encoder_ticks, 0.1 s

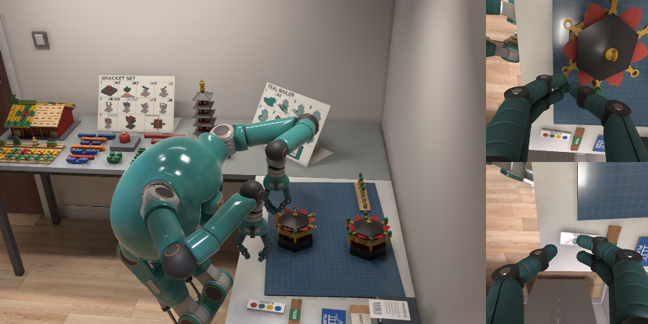R joints 101 77 -46 127 -75 104 -125, 406 -205 923, 0 0 -100, 94 35 0, 24, tips 0 -21 145, 12 20 146, -12 20 147. L joints 121 53 -64 122 105 -97 -62, 382 54 926, 1 0 -100, 94 35 1, 3, tips 0 10 145, 12 -9 146, -12 -11 146. Torso joints 355. Base. Camera 944 -1391 2008, -37 78 -50, 91 41 -3
3193,2924,1527,3490,1192,3230,630,24,0,-21,145,12,20,146,-12,20,147,3429,2654,1316,3433,3247,946,1338,3,0,10,145,12,-9,146,-12,-11,146,355,0,0,2048

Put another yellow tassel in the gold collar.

3192,2924,1527,3490,1192,3230,630,24,0,-21,145,12,19,146,-12,20,147,3424,2654,1314,3434,3241,949,1336,0,0,4,143,12,-4,145,-12,-7,144,355,0,0,2048
